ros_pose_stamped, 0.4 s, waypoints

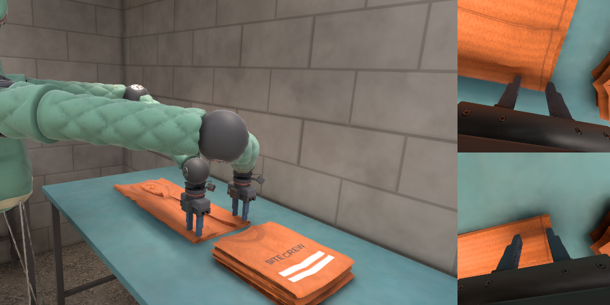R 805 -363 836, 0 0 -100, 0 -100 0, 43. L 590 -364 837, 0 0 -100, -1 -100 0, 43. Base. Camera -23 -1188 1343, 66 72 -22, 75 -66 6
right_pose: {position: {x: 0.8048, y: -0.3627, z: 0.8363}, orientation: {x: -1.000, y: 0.001, z: 0.000, w: 0.001}}
right_gripper: {position: 0.0426}
left_pose: {position: {x: 0.5898, y: -0.3636, z: 0.8366}, orientation: {x: -1.000, y: 0.003, z: -0.002, w: 0.001}}
left_gripper: {position: 0.0430}
base: {forward: 0.0000, left: 0.0000, turn_left: 0.000}

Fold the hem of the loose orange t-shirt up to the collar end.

right_pose: {position: {x: 0.8045, y: -0.3647, z: 0.8359}, orientation: {x: -1.000, y: 0.002, z: 0.000, w: 0.001}}
left_pose: {position: {x: 0.5901, y: -0.3649, z: 0.8377}, orientation: {x: -1.000, y: 0.003, z: -0.002, w: 0.000}}
base: {forward: 0.0000, left: -0.0001, turn_left: 0.000}
